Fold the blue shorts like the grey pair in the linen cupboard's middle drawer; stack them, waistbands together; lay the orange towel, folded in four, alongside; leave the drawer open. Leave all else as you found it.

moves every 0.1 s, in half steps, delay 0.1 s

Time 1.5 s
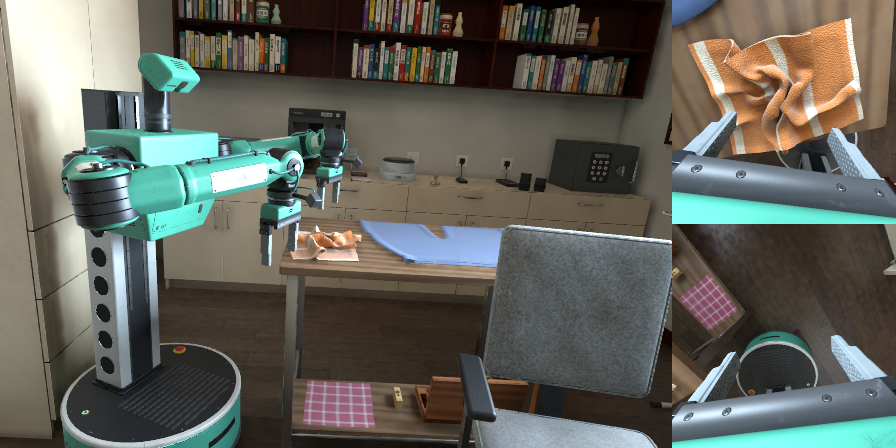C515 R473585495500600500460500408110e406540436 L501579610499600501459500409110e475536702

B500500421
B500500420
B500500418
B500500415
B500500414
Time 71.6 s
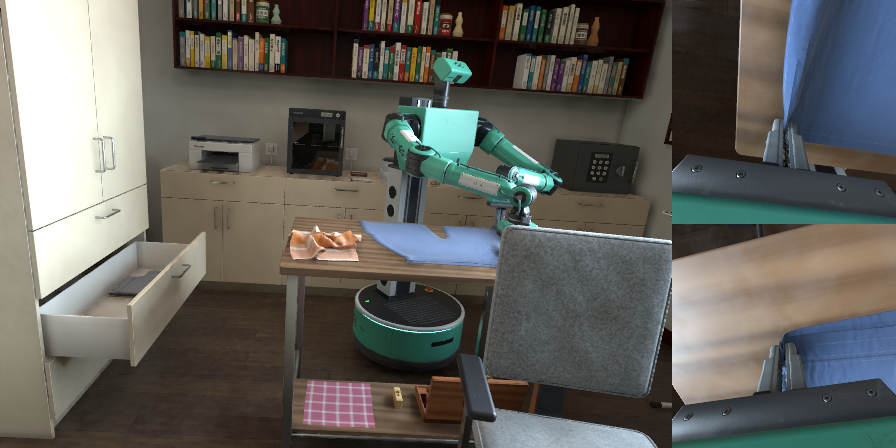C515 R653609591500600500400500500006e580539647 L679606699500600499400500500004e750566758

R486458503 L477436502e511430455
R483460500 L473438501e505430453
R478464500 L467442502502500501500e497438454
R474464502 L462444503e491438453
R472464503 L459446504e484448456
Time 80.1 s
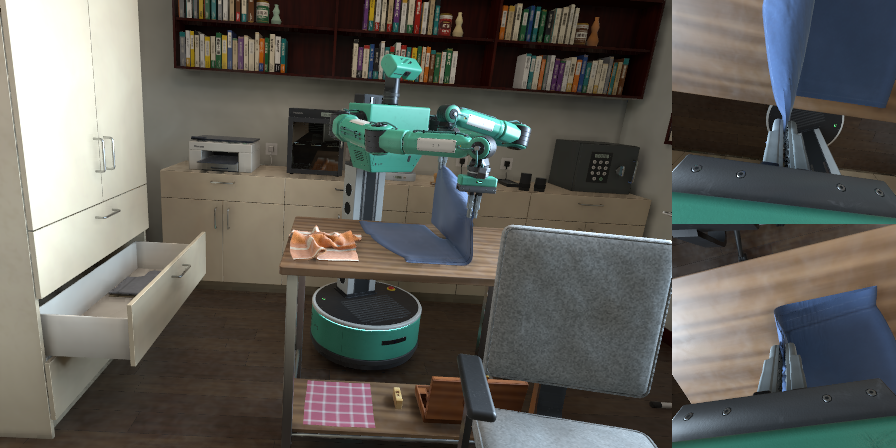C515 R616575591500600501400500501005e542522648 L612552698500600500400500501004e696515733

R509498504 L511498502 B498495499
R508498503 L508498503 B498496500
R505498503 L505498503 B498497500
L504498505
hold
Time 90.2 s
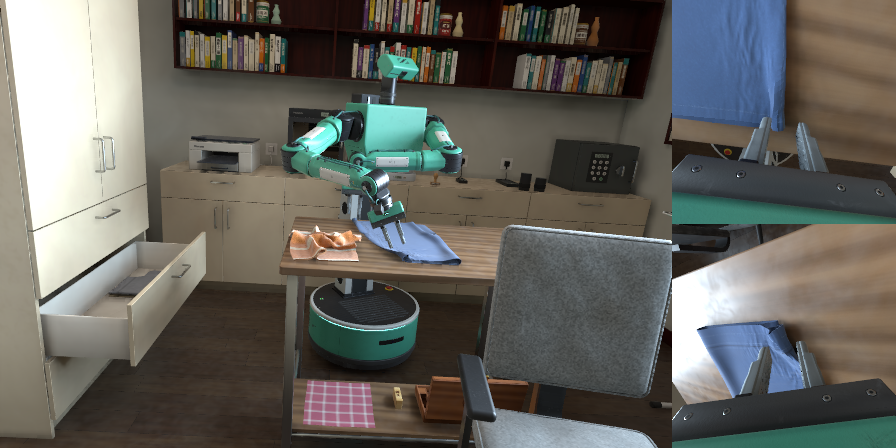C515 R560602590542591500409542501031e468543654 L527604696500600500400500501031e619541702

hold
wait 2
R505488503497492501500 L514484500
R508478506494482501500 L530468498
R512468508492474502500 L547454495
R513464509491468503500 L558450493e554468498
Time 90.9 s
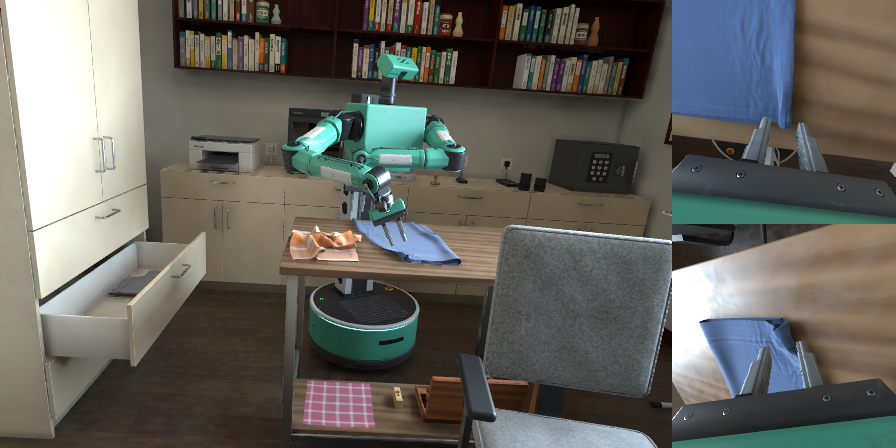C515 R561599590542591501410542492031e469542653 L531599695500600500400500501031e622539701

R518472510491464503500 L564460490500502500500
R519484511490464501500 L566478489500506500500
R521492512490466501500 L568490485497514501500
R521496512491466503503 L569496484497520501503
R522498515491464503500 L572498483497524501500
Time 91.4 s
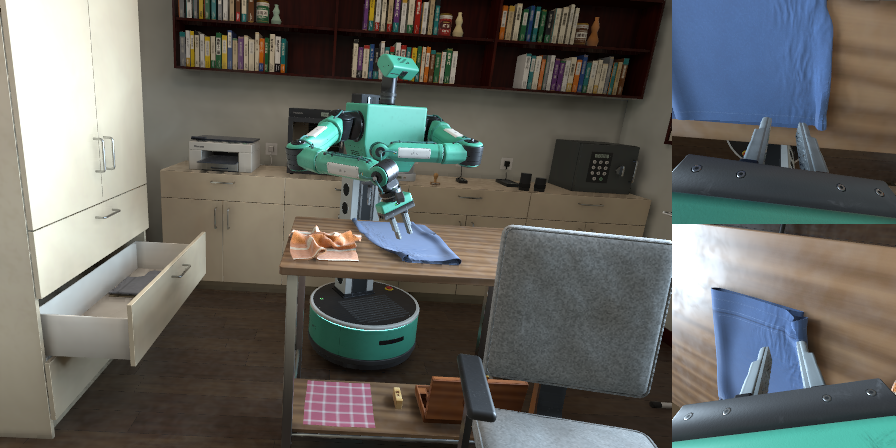C515 R565594592539592506417538460032e473541651 L548592691499600499400499508033e639533702

R525498517490464501500 L571500480496524502500
R525498517490466501500 L571500478496524502500
R528498516489466502500 L572498476496522502500
R529498517491466503500 L573498474497522501500e564486526
R530498520491466503503e531494490 L576498474497524501503e562484530
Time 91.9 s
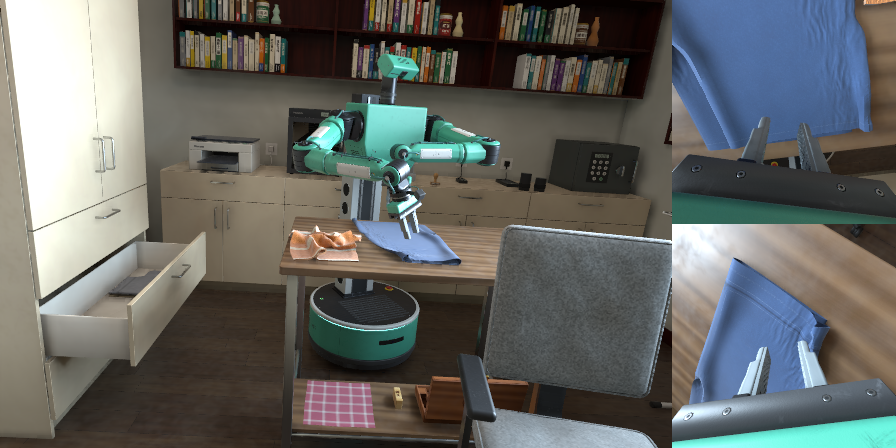C515 R572595596535593510435532431034e479541649 L568593685496600496405497530034e658532708

R530498520490466501500 L575498471496524502500e563488533
R530498520490464501500 L576500469496522502500
R533498522491464503500 L577500468494522501500
R535498523491466503500 L577500465494522501503
R536498525490466501500 L579500462497524501500
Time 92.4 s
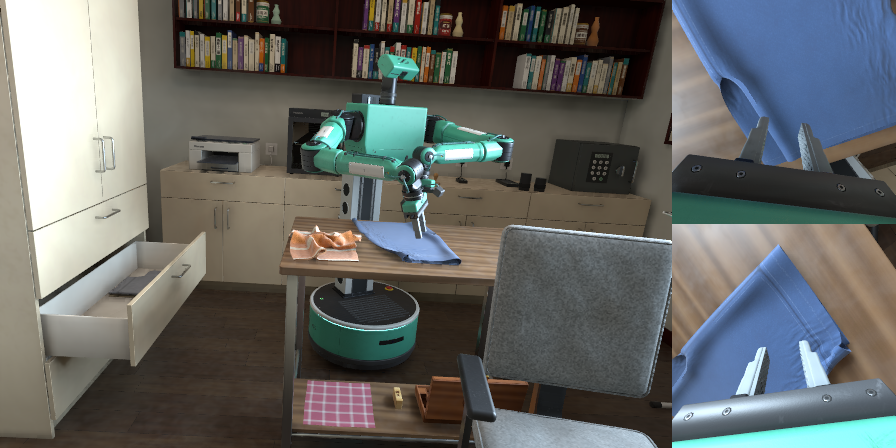C515 R581595601529595512461523411037e486540647 L588593676493600494413497550040e674528717

R538498526490466501504 L579500462497524501500
R540500527491464503500 L581500458496522502500
R541500528491464503500 L584502458496522502500e535494531
R543498529489466502500 L585502456496524502500
R543498529490466501500 L585500453494524501504
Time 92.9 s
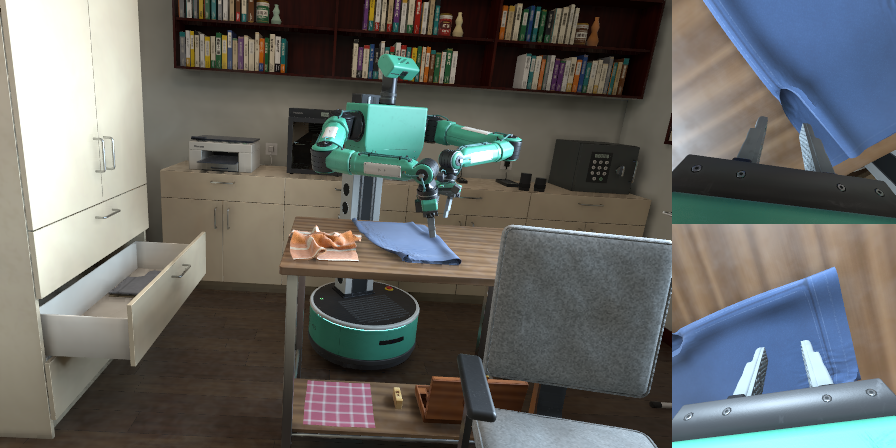C515 R591595608524596512492514401041e495540646 L610594664490599493426497568040e686527726

R545500530492466502500 L586502452494522501500
R545500530491466503503e548492496 L587502450496522502500
R546500531489464502500 L588504448496524502500
R548500532490466501500 L586504447496524499500
R546500531492468502500 L582504449496522499500e497504498
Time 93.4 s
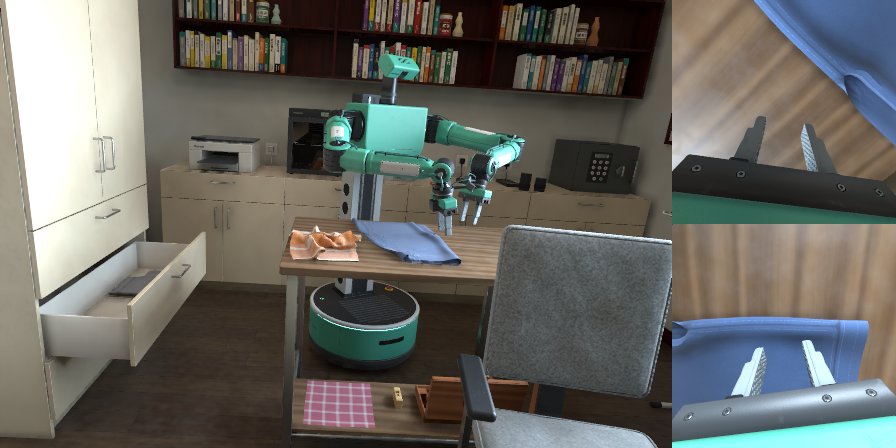C515 R604596616518598510524505403044e506539645 L634595650486599493443498582044e691528732

R541500528492472502500 L575502454497518501503e493500493
R533500522493478500500 L558502464497514501500
R524500518496484499500 L541500475497510501500
R510496509 L521498487
L504498498498502499500
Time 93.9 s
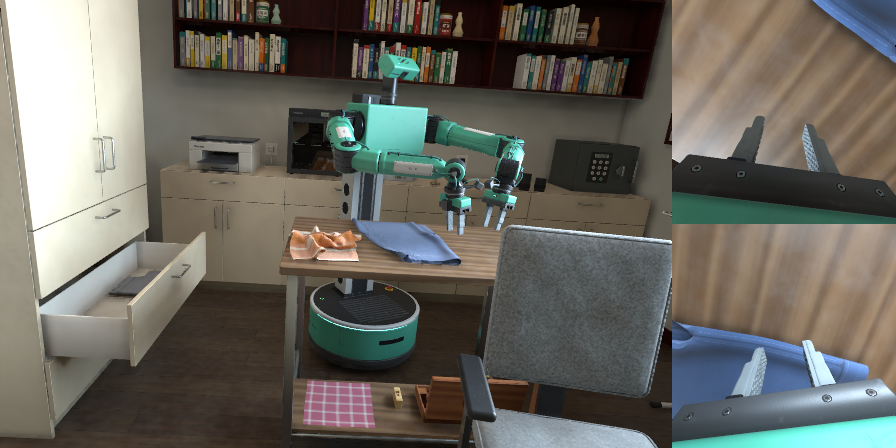C515 R613596621516598508544500410044e515539646 L650596640484598493455499589047e690529731

R499498502500500500500
L499498502
B500500499
B504503492
B510509478
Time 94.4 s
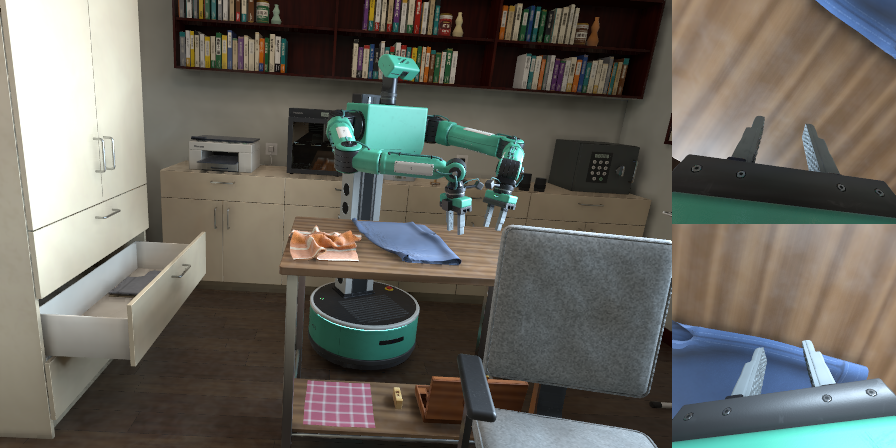C515 R613596621516598508544500410044e515539646 L650596639484598492456500590047e690529731

B517516463
B523521450
B529525440
B532528433
B534529429
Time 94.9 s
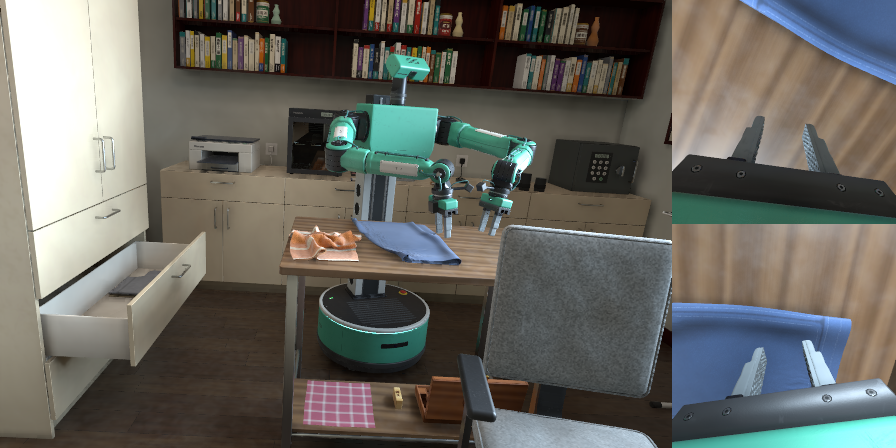C515 R598596607517598505528500404044e507539648 L638596618483598495472500596047e692529706

B533528430
B531526434
B527523441
B522519453
B516515466
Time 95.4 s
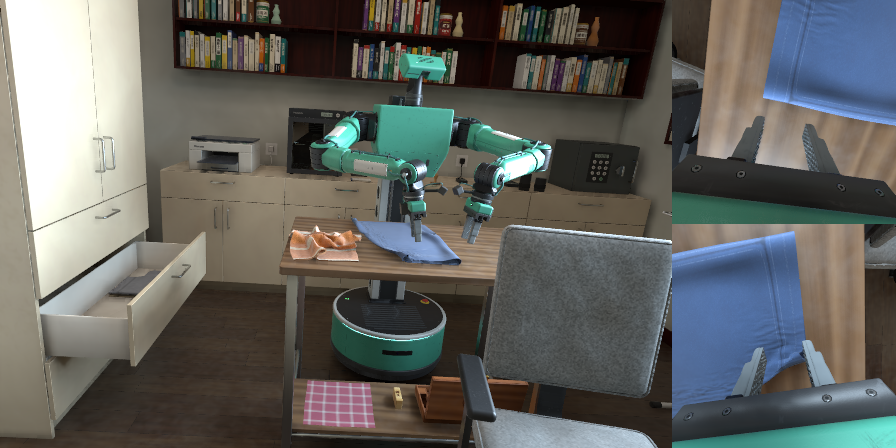C515 R573597592517598501504500400044e494539654 L614596593483598500496500600047e688529664

B508508481
hold
hold
hold
hold
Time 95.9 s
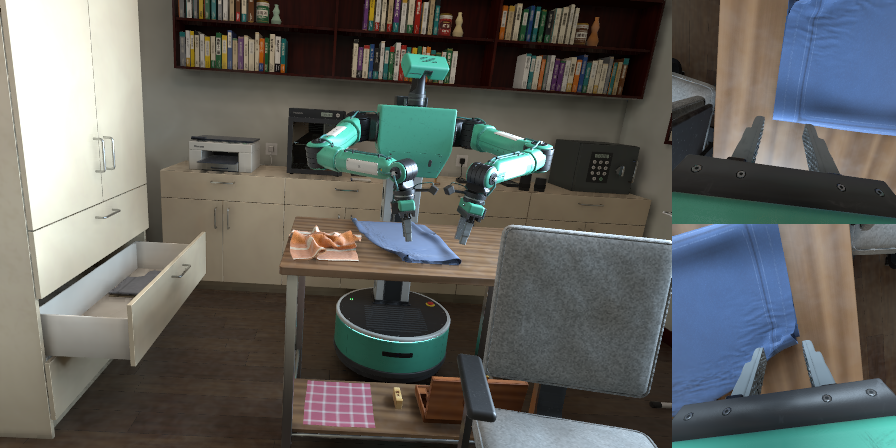C515 R567596590517598500499500400044e491539656 L608596590483598500501500600047e685529653

hold
hold
hold
hold
hold
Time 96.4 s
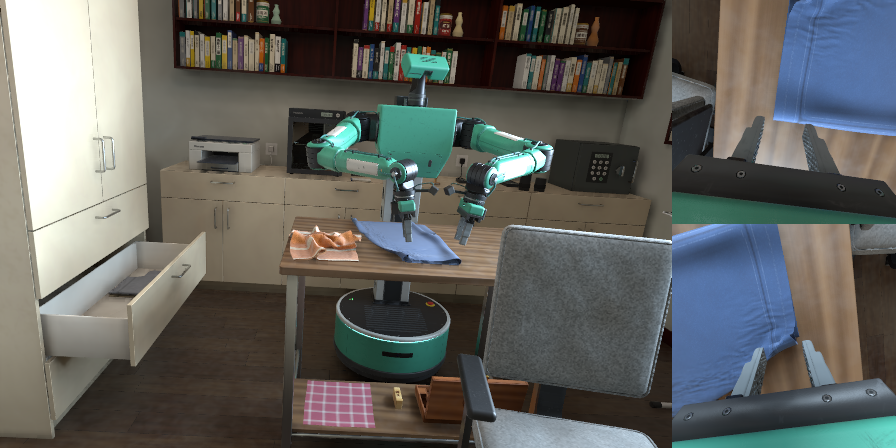C515 R567596590517598500499500400044e491539656 L609596589483598500501500600047e685529653

hold
R506506502502500501500 L498506503501500498500
R512512501 L495514504503500499500
R517522500503500502500 L493522503504500498500
R520526499505500503500 L492528502505500496500
R519530501505500503500 L491532503505500496500
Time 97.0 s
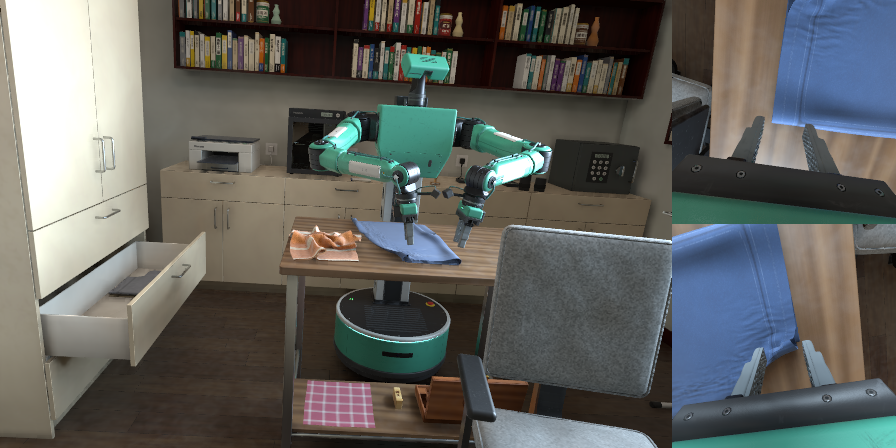C515 R569599590516599502499502400044e494540655 L608599589484599502501498600047e683531653

R516530501505500503500 L492532504506500499500
R513532502504500501500 L492532504504500498500
R511532502504498501500 L493532503504500498500
R503530502 L495530504
R503526502 L496526502
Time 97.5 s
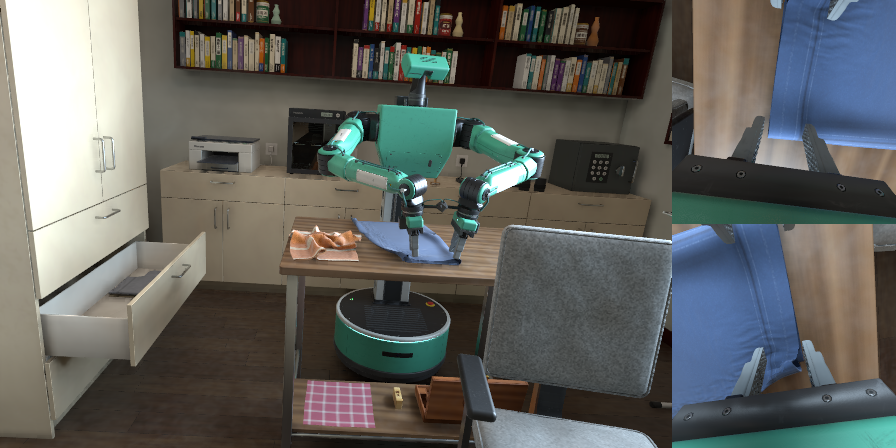C515 R574608589514599507500507400044e502544654 L605609590486599507501493600047e677536652

R503522502 L496520502
R501516503 L499514502
L501508503
hold
hold
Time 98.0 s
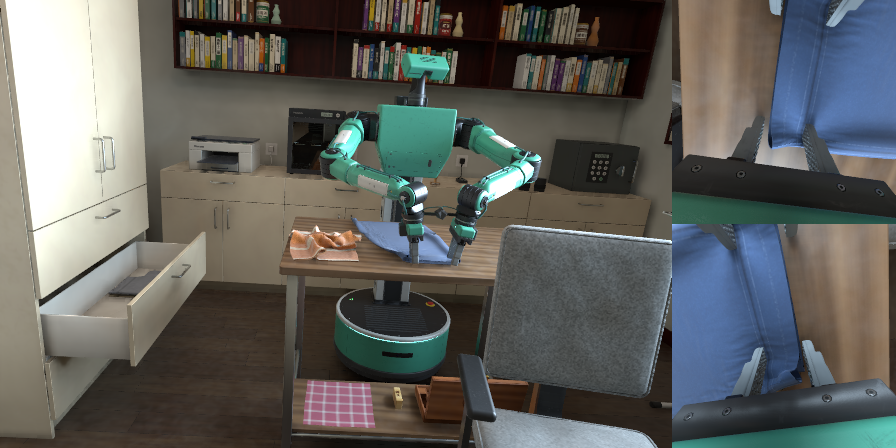C515 R574613589514599507500507400044e503547654 L605613590486599507501493600047e675538652

hold
R499504504499502502495 L501504503498500499493
R500504507499502502490 L501504506498500499487
R499504509 L503504507
R500506507498500499491 L503504507500500500491e500498500
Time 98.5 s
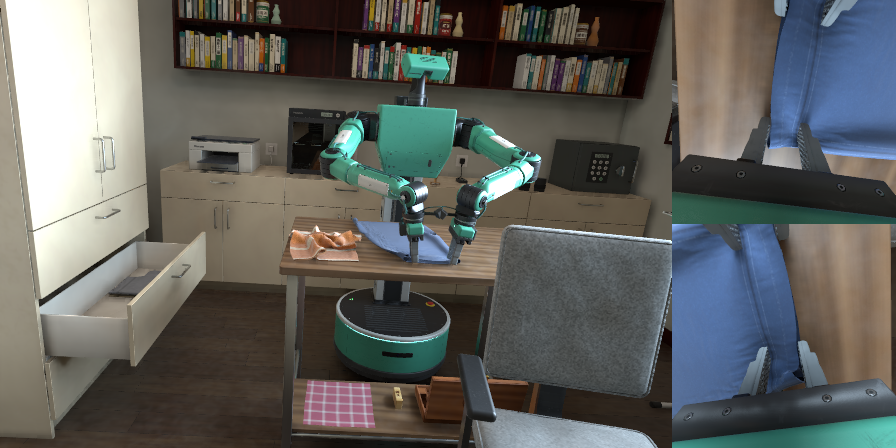C515 R574613590513599507499507400034e503547654 L605614591486599507501493600034e676539652

R499506509 L502504508
R500506507500500500495 L503504507498500499495
R501506510 L502504508
R499506509500500500493 L502506508500500500493
R499506509 L502506511
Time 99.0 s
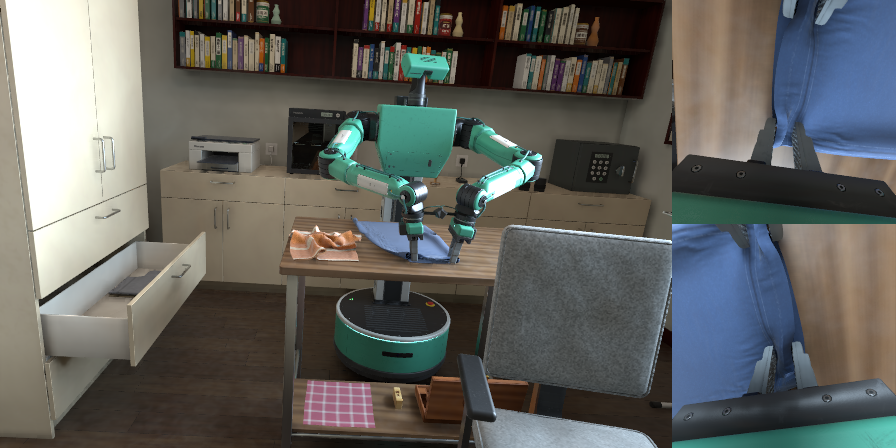C515 R574613592514599507499507400015e502547654 L605613592486599507501493600016e677538652

R499506509500500500494 L502506511500500500493
R499506512 L502506511
R499508509500500500494 L502506511500500500495
R499508509500500500494 L502506508500500500495
R497508508500500500495 L503506507501500498495
